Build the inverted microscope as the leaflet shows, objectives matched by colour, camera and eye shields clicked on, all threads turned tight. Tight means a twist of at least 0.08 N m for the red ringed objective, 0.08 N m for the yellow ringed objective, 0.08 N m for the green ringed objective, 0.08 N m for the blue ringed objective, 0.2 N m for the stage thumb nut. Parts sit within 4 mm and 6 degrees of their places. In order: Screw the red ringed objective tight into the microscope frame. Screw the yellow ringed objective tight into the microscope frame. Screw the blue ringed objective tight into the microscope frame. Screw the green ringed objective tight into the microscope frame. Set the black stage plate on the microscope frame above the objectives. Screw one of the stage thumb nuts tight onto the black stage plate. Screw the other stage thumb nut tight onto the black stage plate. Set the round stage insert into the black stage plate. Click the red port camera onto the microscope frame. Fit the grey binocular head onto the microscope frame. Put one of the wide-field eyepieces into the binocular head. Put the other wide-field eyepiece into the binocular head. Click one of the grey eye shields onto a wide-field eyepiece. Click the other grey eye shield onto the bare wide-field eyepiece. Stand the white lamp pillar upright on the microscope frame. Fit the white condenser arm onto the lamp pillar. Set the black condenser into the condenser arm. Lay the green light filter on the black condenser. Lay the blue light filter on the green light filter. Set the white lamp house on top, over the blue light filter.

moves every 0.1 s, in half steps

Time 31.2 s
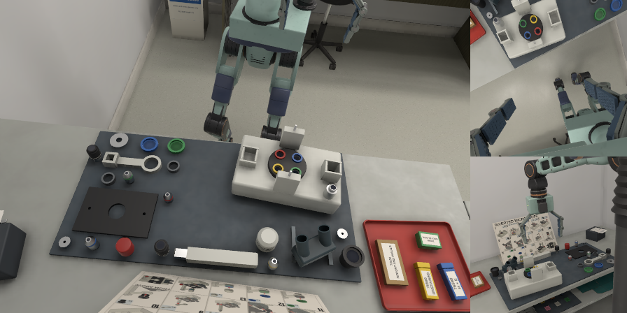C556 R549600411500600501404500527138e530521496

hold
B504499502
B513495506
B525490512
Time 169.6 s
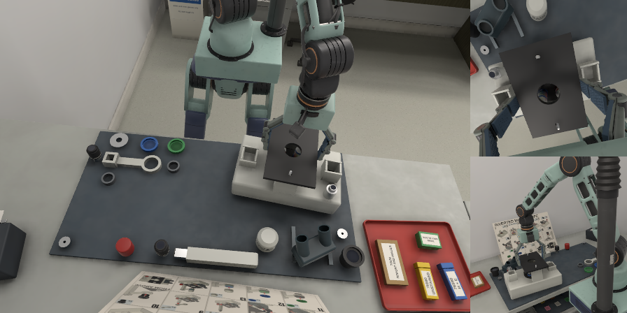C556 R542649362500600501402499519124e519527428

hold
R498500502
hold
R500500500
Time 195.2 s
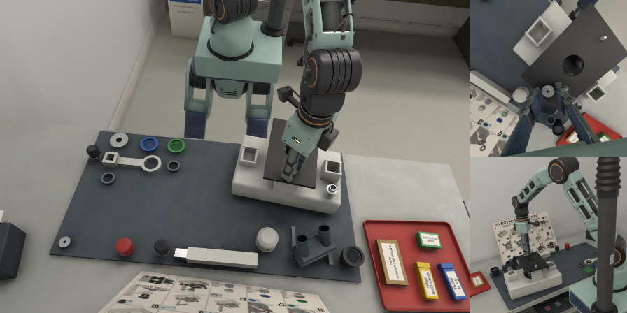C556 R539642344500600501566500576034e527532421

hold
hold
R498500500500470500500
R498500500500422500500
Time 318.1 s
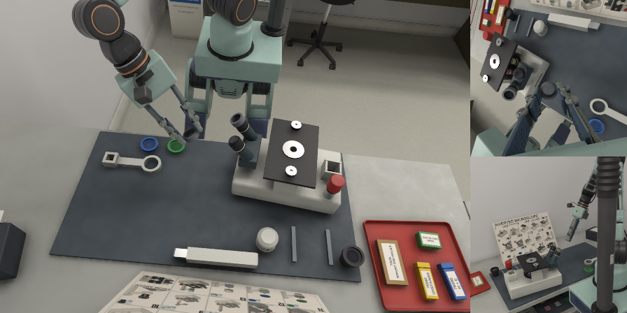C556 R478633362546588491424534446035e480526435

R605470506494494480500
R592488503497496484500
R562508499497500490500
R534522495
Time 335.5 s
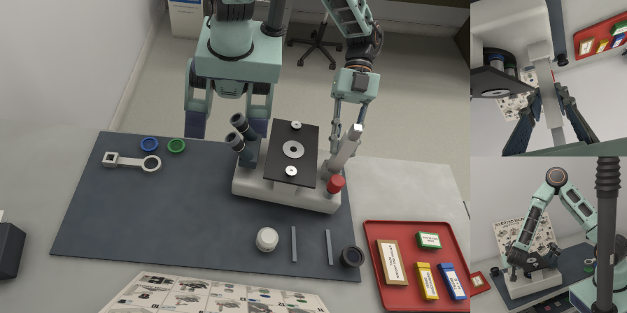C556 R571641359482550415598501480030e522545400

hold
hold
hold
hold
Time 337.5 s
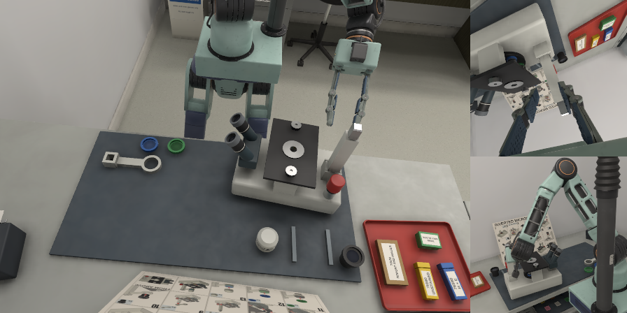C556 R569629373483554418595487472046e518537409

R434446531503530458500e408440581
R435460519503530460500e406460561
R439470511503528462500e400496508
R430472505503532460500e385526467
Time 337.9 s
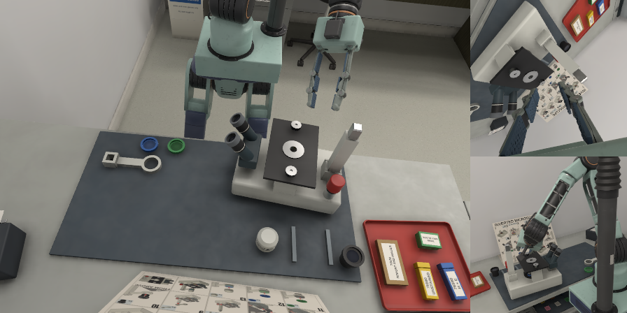C556 R555620378484561423578460452046e497529420

R416472503504542452500e367544466
R420474500502542452500e376544482
R454484500500524474500e436524497
hold
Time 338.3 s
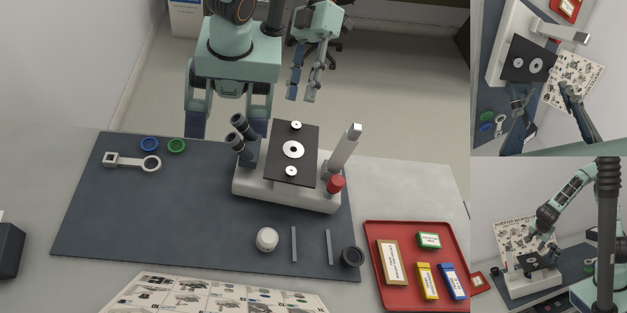C556 R542616378484567427553444437046e473537415

hold
hold
Re503492512
Re505476540
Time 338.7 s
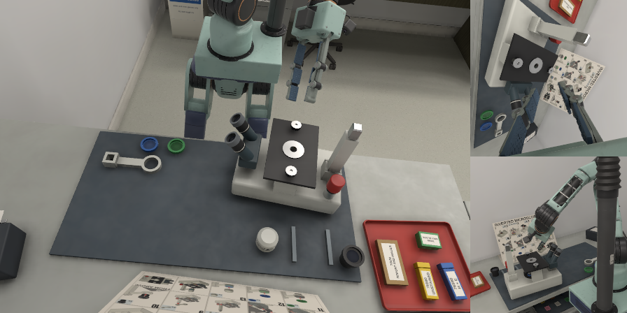C556 R542616378483567427553444437046e474536416

R500500500e509464563
Re511462569
Re513468567
Re515474563
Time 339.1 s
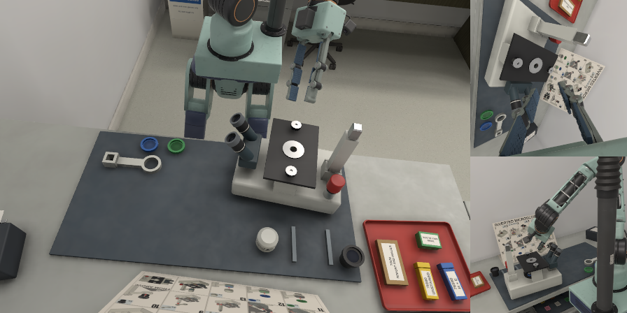C556 R542616378483566427553444436046e476528431

Re515478559
Re516480555
Re518484551
Re515488541
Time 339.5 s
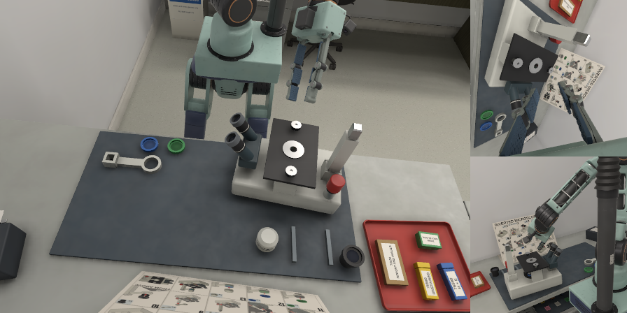C556 R542616378483566427553444436046e480524443

hold
R500500500
hold
hold
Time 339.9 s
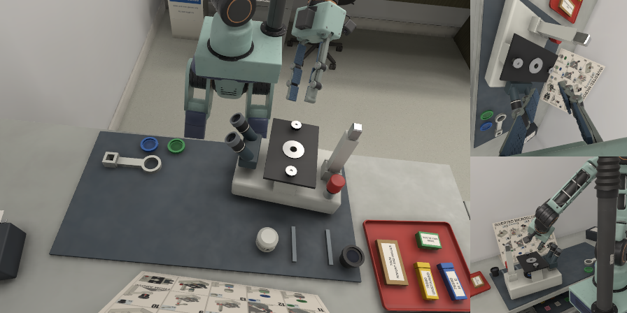C556 R542616378483567427553444436046e481523446

R462492499502524476500e429530463
R424488498504546452500e365562442
R405492495506554445500e361572469
R412494499506558447500e386564509
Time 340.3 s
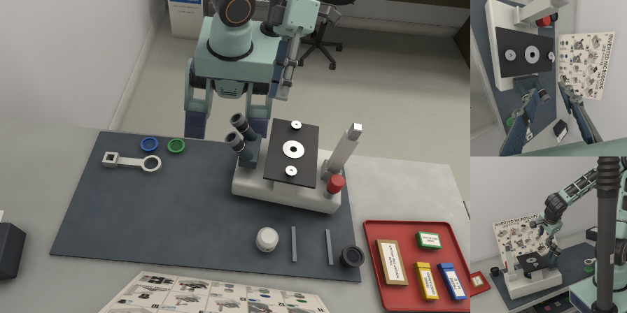C556 R527614378484574435509436424046e459534438

R420496500504560452500
R415502497504562452500
R417506494504562454500
R421506494505562458500
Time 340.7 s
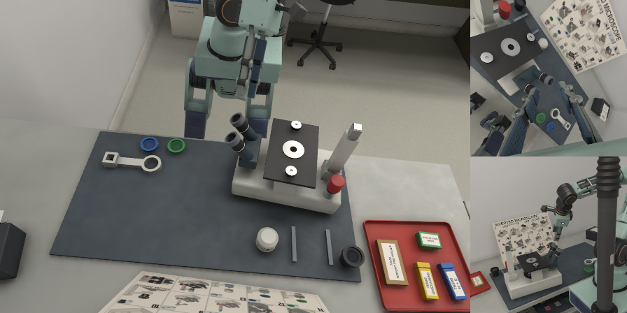C556 R511615377485581444458443429046e439547447

R421510494507566459500
R421514494507568459500
R423518494505568463500e487512561
R425520494505568465500e501498562
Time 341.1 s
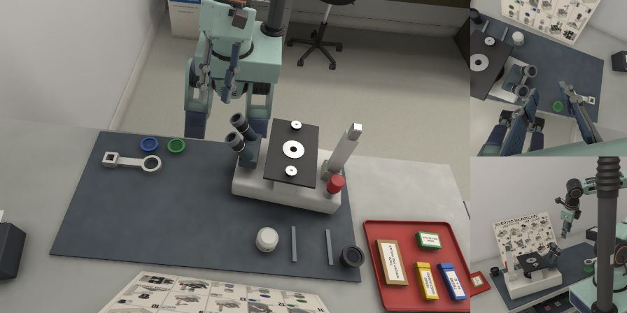C556 R492618376486589457411470466046e432553459

R425524496505568467500
R425526494506568469500
R425530494506570473500
R425532492508572475496
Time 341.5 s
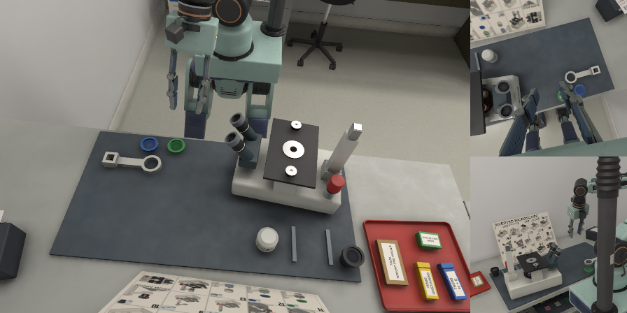C556 R475625375488594469402493517046e433553468

R425536492508574477500
R425540492506574479500e508490497
R423546494507574481500e505492490
R425550494507574483500e505492482
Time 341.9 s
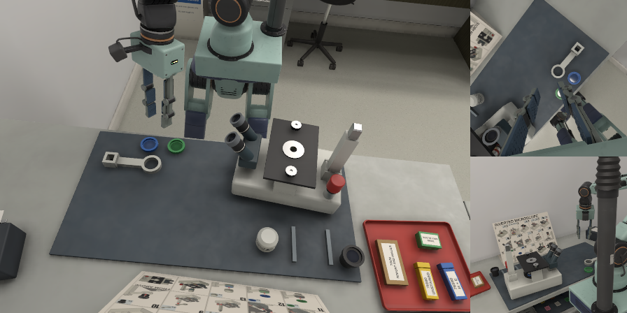C556 R461633373489597480422504562042e435551467

R425558492507574487500e504494472
R421566492509574489500e499500462
R423576492507574491500e490510455
R425586492508572493500e484522449
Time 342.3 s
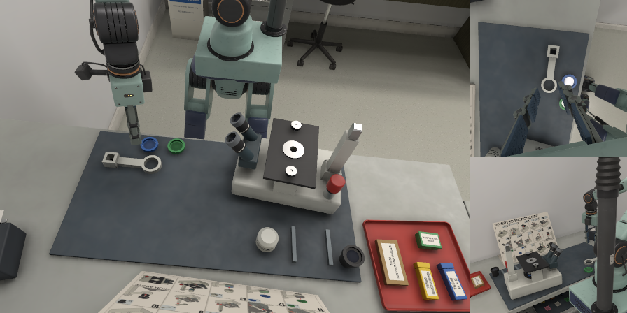C556 R442650372491599495475503597042e434552459

R439588493508560497500e480528449
R456584495506548500500e480532453
R478566498502528500500e484526469
R492544499500512502500e491518483
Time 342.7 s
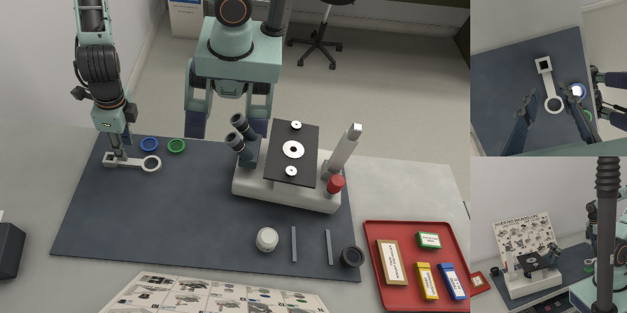C556 R433666371492600502506499600042e429558449

R500522500e495508492
Re500502498
hold
hold
hold
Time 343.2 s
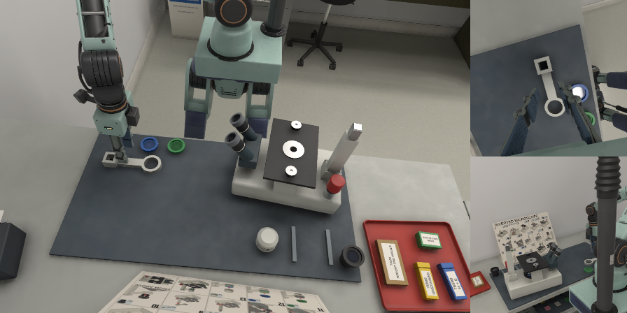C556 R433668371491600501506499600042e429559448

hold
R498516500
R496534500
R496544500500500498500
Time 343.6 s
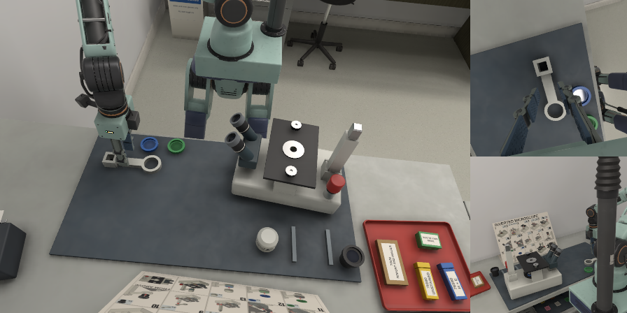C556 R433673371491600502506499600042e428561447

R498544500
R498538502e487522491
R498526500
R498514500
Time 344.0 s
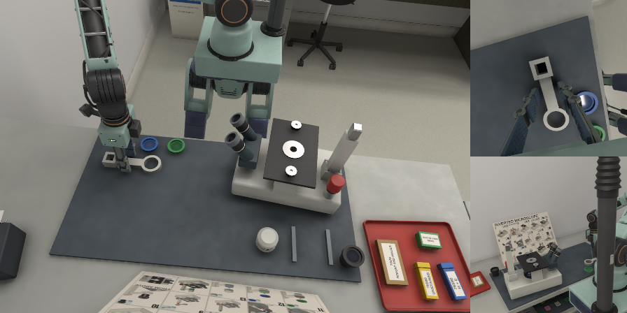C556 R432680371492600501507499600042e425565445

R500504500
hold
hold
R500500500500500500472
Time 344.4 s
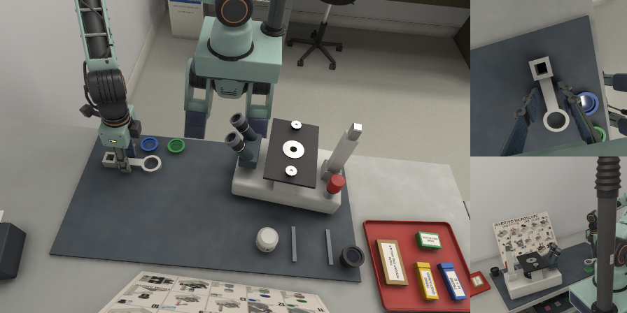C556 R432680371492600501506499600042e425566445

hold
hold
hold
hold
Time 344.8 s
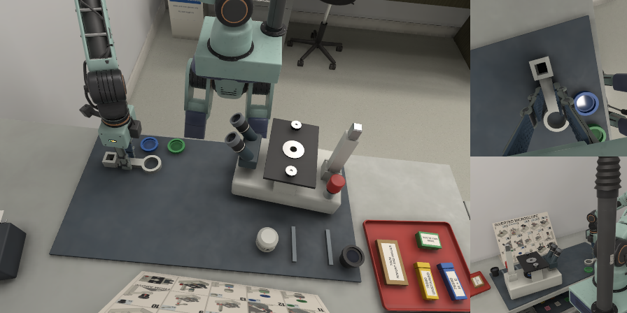C556 R432680371492600501506499600024e425566445

hold
hold
hold
R502474500500498500500
R508446499500492500500e513476515
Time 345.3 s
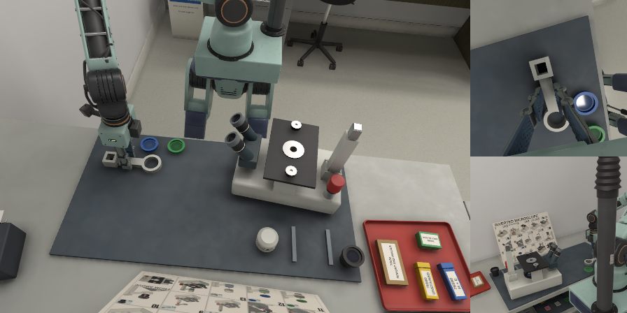C556 R432680371492600501506499600023e426564446

R528422496502476500500e517468517
R546418494504466498500e519466513
R536446495504476498500
R514482499
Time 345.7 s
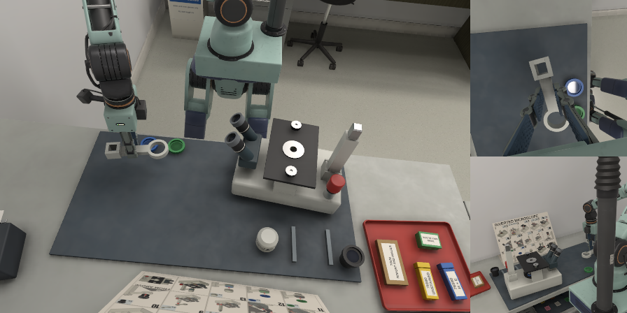C556 R439664370492600501488498599023e430558448

hold
hold
hold
Re525468490
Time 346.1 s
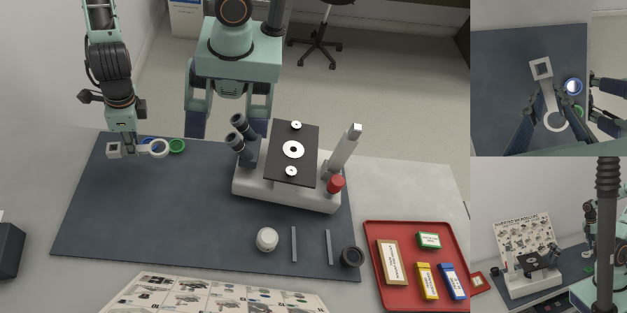C556 R440663370493600502487497599023e430558448

R500500500e552440478
Re564434473
Re564442471
Re562452471
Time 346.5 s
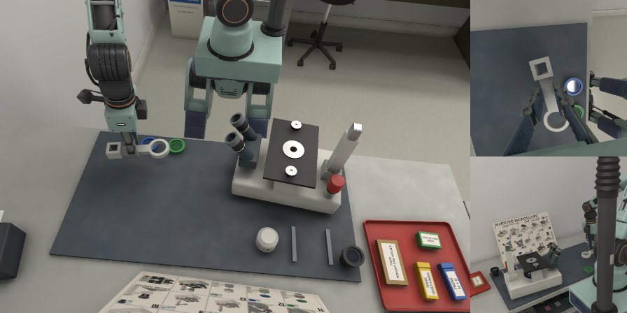C556 R440664371493600502487497599023e442545443

Re562456469
Re558464469
Re556470470
R500500500500498502500e552476472
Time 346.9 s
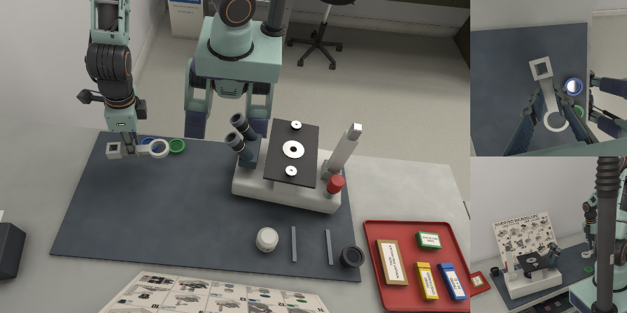C556 R440664371493600502488498599023e454537436

Re550480472
R502498500e546482474
Re546486474
Re544488475
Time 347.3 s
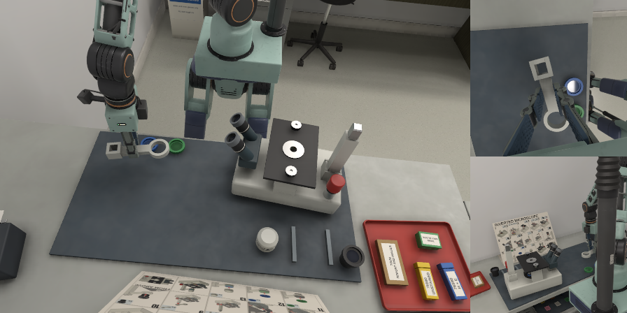C556 R440663370493600501487498599023e465533430

Re540492475
Re540492475
Re534496479
hold
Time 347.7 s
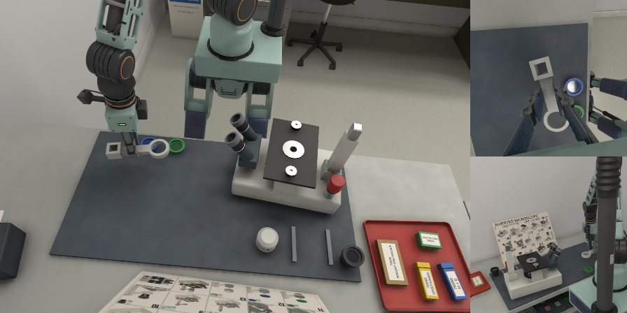C556 R440663370493600501487498599023e473532425

hold
hold
R536464495502476498500
R574428492502450496500
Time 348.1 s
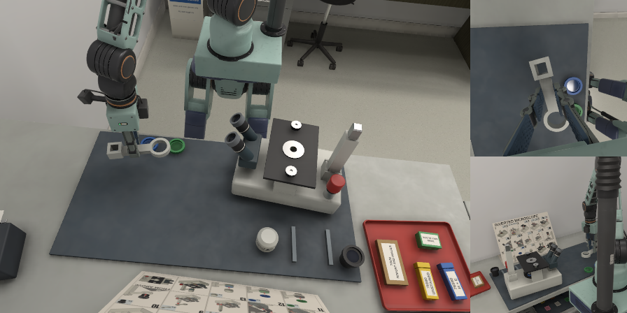C556 R440663370493600502485497599023e475530427

R592416495504436496500
R596424493504430496500
R598432490504426496500
R598436490504424496500
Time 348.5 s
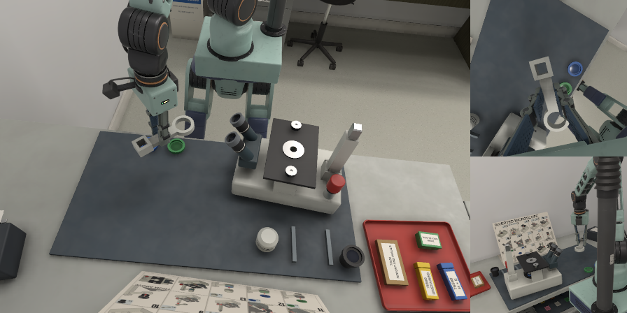C556 R463644368495600500434497575023e487524438

R596442491504424494500
R597442488504422494500
R594446491502424496500
R594450491502424496500
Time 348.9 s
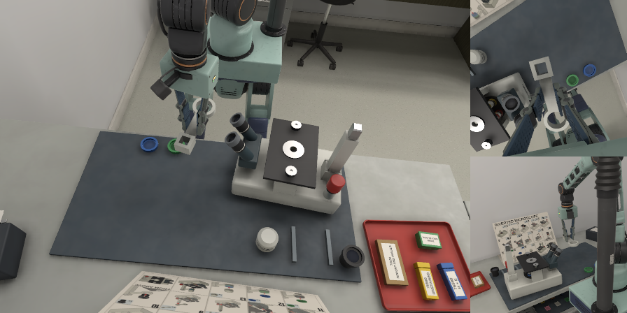C556 R484631366498600500403498525023e495521444

R594452491500426494500
R596454491500426494500
R598454490500424496500
R604454490498422496500
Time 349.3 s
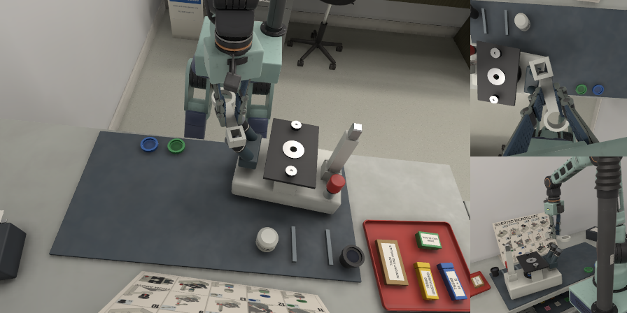C556 R502622364501600500403501475023e499521446

R606456490498426494500
R608458490498428494500
R610460489496430496500
R612462489496434496500
